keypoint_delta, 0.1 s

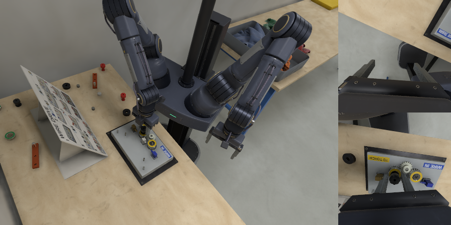R 11 853 596, -1 100 0, 77 0 -64, 37. L 334 796 492, 0 100 0, -83 0 56, 110. Base. Camera 1791, 11 77 63, 99 -15 0

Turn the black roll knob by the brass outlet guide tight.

R500500500506500472497499528 L500500500 B500500500
